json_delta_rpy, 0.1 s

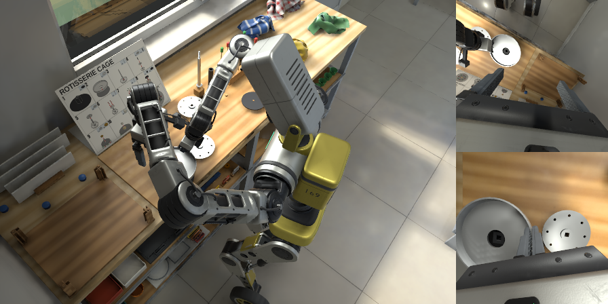R 437 -15 94, 34 2 -94, 7 -100 0, 4. L 403 209 395, 0 0 -100, 0 100 0, 110. Base. Camera -8 722 1276, 19 -55 -81, -91 -42 7

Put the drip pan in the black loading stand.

{"right": {"position": {"x": -0.4, "y": 0.1, "z": -1.9}, "grip": 0.00}}
